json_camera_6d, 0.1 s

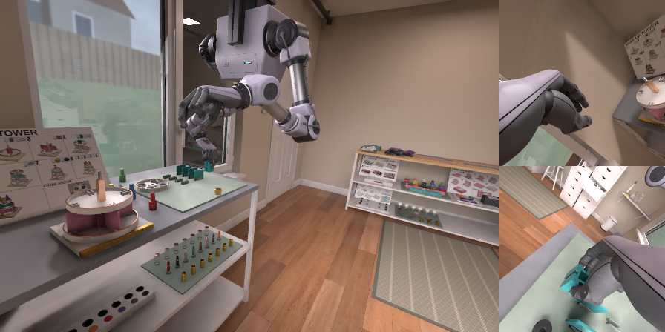R -215 -15 1244, -8 97 24, 88 18 -44, 30, tips 15 24 124, 22 69 126, 5 69 125, -12 41 57, -27 39 53. L -142 -95 559, -50 85 -16, 74 51 42, 15, tips 15 -32 125, 22 -62 125, 5 -62 126, -11 -40 66, -27 -38 59. Base. Camera 390, 8 -97 -24
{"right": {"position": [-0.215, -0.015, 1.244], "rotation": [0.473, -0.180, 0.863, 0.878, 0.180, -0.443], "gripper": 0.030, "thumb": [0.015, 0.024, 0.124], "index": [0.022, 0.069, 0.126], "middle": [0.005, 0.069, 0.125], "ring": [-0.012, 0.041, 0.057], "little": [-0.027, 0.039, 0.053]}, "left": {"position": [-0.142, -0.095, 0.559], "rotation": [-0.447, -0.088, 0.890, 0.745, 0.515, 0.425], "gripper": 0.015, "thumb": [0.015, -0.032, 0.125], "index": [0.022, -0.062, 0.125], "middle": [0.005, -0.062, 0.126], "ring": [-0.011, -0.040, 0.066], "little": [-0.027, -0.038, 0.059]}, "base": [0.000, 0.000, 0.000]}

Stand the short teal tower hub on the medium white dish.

{"right": {"position": [-0.215, -0.032, 1.240], "rotation": [0.476, -0.179, 0.861, 0.876, 0.181, -0.447], "gripper": 0.015, "thumb": [0.019, 0.055, 0.113], "index": [0.021, 0.051, 0.120], "middle": [0.005, 0.054, 0.120], "ring": [-0.012, 0.042, 0.057], "little": [-0.027, 0.039, 0.052]}, "left": {"position": [-0.143, -0.095, 0.559], "rotation": [-0.447, -0.088, 0.890, 0.745, 0.515, 0.425], "gripper": 0.014, "thumb": [0.015, -0.032, 0.125], "index": [0.022, -0.062, 0.125], "middle": [0.005, -0.062, 0.126], "ring": [-0.012, -0.041, 0.065], "little": [-0.027, -0.038, 0.059]}, "base": [0.000, 0.000, 0.000]}
